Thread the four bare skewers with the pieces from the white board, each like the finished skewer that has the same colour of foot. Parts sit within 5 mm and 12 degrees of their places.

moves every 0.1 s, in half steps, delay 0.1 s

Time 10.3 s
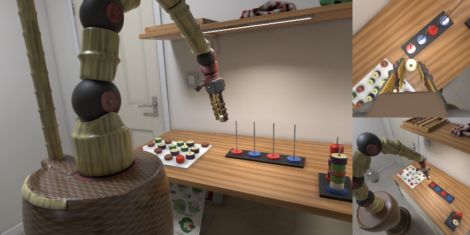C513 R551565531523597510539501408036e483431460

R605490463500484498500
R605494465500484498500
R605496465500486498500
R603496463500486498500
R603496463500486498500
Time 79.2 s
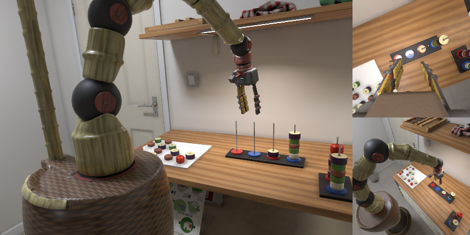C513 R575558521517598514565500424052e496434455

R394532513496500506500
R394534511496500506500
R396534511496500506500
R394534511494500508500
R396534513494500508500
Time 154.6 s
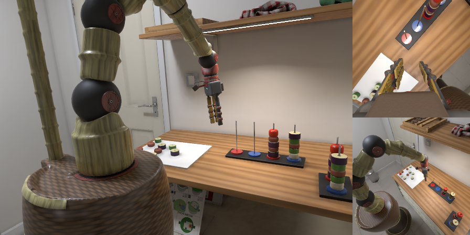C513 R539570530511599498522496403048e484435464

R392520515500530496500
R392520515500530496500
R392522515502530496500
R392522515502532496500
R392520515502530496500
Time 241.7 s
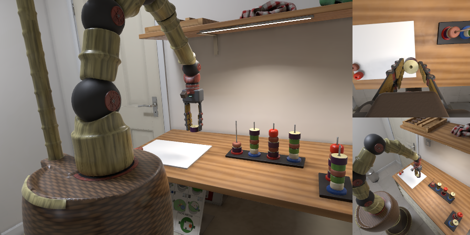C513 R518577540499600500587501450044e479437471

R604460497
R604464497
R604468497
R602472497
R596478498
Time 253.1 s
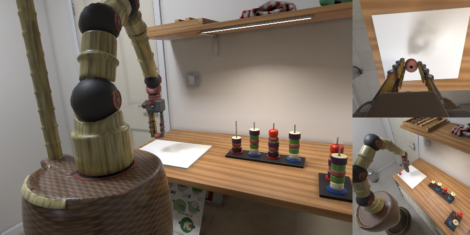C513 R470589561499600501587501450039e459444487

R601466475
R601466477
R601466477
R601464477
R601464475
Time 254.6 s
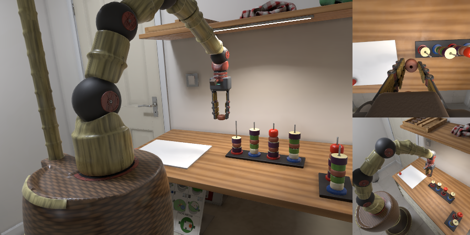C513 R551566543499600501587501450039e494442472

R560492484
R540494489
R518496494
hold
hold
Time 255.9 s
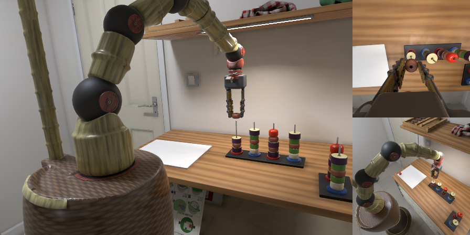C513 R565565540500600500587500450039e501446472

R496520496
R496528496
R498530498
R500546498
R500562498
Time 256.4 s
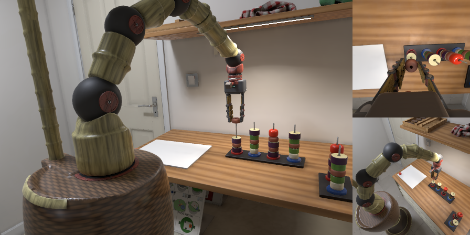C513 R565572540500600500587500450039e502448473

R500570498
R500564498
R498550496500500500500
R498530498
R498514498
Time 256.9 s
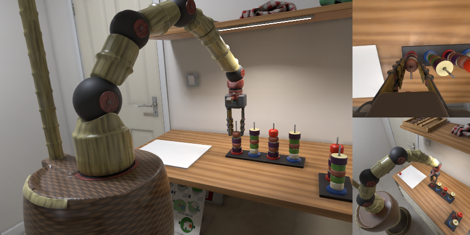C513 R565589540499600500587500450039e506456477

R498504498500500500511
hold
hold
hold
R500498498
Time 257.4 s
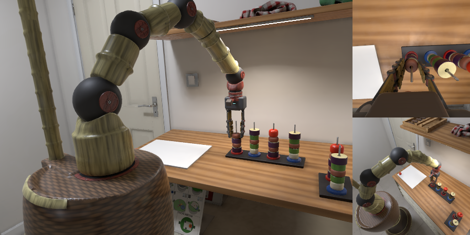C513 R565590540499600500587500450043e507457478

hold
hold
hold
R498476496
R498454496
R500422498
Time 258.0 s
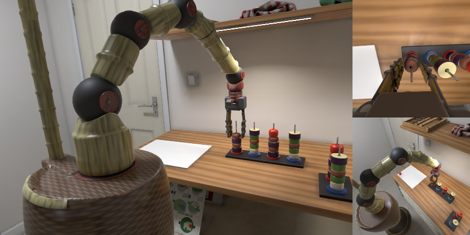C513 R565589540499600500587500450050e506457478

R496402496
R486388500
R466398501500500500500
R432432506
R402470508
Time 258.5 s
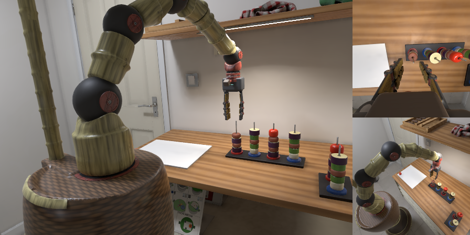C513 R562566540500600500587500450050e499444471

R386500511
R386512511
R388522511
R390524509
R390526507
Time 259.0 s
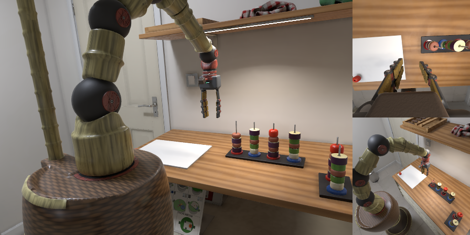C513 R534565544501600500587499450050e484437470

R390526509
R390528509
R390526509
R390528509
R390526509
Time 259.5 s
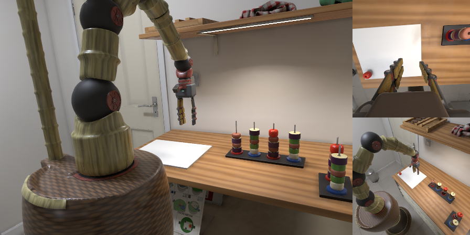C513 R505573547501600500587499450050e472435473

R390526509
R390526509
R390528507
R392528509
R392528509
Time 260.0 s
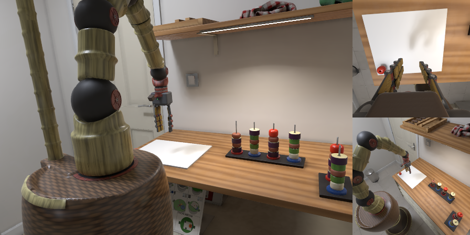C513 R476581550501600500587499450050e460437477

R390528509
R392530509
R394534509
R408540508
R426544506
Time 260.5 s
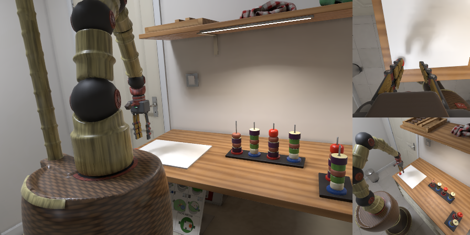C513 R447590554501600499587499450050e446441484

R454542503
R478532501
R494516498
R500502498502500502500
hold
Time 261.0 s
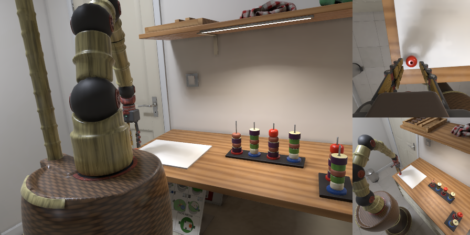C513 R436600555501600499587499450050e441448489

hold
R502508498
R502518498
R502530498
R500532498500500500493
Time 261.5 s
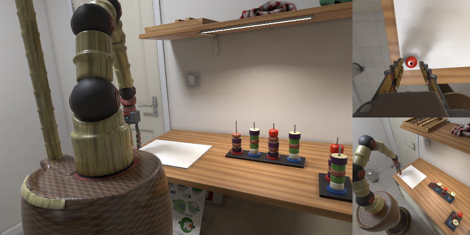C513 R436602555500600500587500450050e441449490

R500530496
R500520496
R500508498
hold
hold
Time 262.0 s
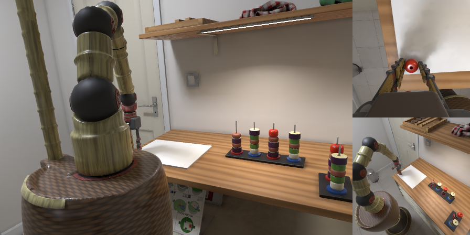C513 R436609555500600499587500450043e441454494

Re498498512
hold
hold
hold
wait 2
R502496496
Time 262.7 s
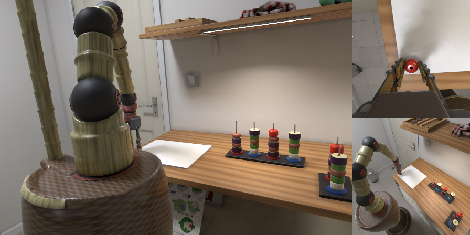C513 R436609555500600500587500450043e441453494

R502494496
hold
hold
hold
R500498498502500500497
hold
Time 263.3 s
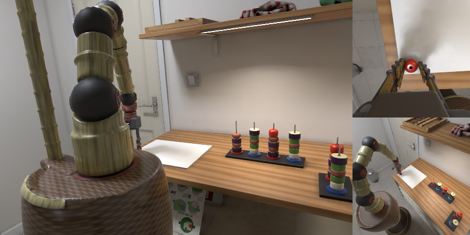C513 R436609555500600500587500450043e441453494

R500496496
hold
hold
hold
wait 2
R502478498
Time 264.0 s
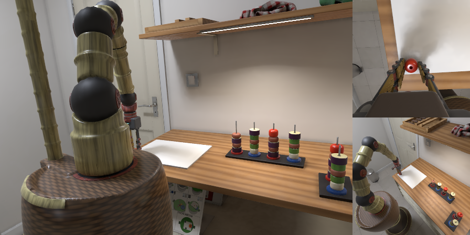C513 R436609555500600500587500450040e441453494

R506460496
R528440495
R556432491
R582436488
R596448488
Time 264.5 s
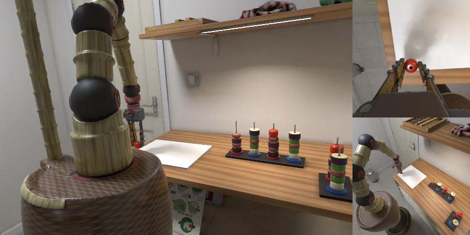C513 R444597554500600501587501450040e444446488

R602460485498500500500
R602462487
R604464487
R604464487
R606466485
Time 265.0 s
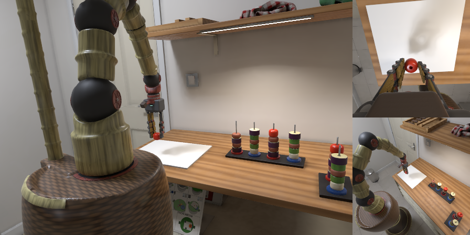C513 R470587551499600500587501450040e457439481

R606466485
R606464487
R604464487
R604466485
R604466485
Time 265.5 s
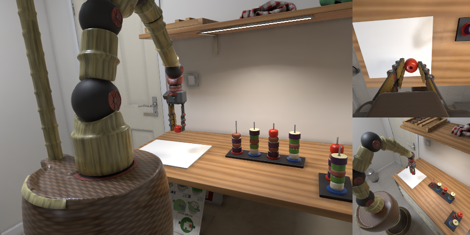C513 R498578548499600500587501450040e469437476

R604464487
R604464485
R604466485
R606466485
R606470487
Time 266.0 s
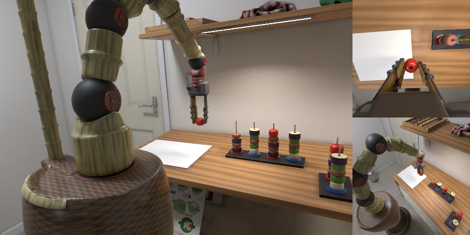C513 R525570544499600500587501450040e481437472

R606472487
R606476485
R606478485
R596484488
R582490488
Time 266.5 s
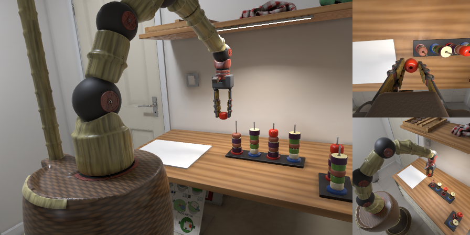C513 R553564541499600500587501450040e493441471

R560494490
R540494493
R520494495
hold
hold
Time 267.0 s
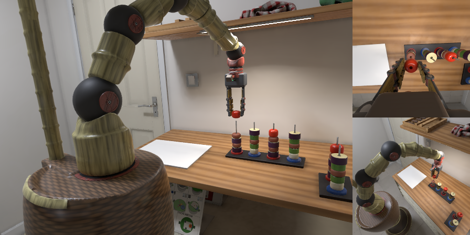C513 R566564539499600500587501450040e501445471

hold
hold
hold
R498498498
R498498500
hold
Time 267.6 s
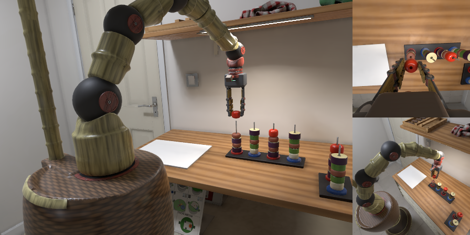C513 R565564539499600500587501450040e501445471

hold
hold
R500508496
R500522496
R498534496
R500538498
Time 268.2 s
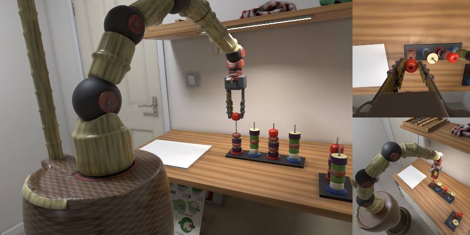C513 R565567539499600500587501450040e501446472

R498550498
R498562496
R498554496
R500536498
R500518498
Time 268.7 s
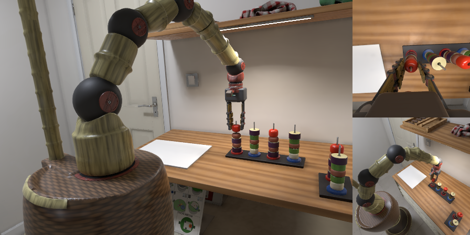C513 R565581540499600500587501450040e504452475

R498506496500500498508
hold
R498500498500500500500
hold
hold
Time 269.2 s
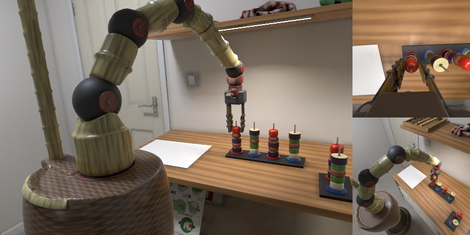C513 R565583539500600500587500450045e505454476

hold
hold
hold
R500478498
R500458498
R500430496
